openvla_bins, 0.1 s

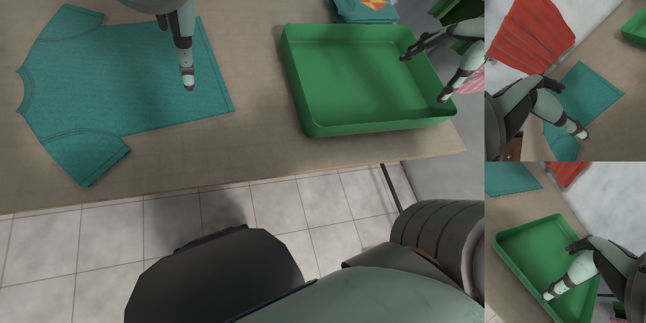R 320 -151 339, -11 38 92, -33 -88 33, 81, tips 13 -10 103, 18 89 104, 3 90 105. L -78 -138 237, -13 33 94, 32 91 -27, 81, tips 13 10 103, 18 -89 104, 3 -90 105. Base. Head -20 50. Camera 1130, 13 -32 -94

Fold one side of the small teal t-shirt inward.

128 127 129 127 128 128 255 128 128 128 128 128 128 128 128 128 128 127 129 127 128 128 255 128 128 128 128 128 128 128 128 128 118 128 128 128 128
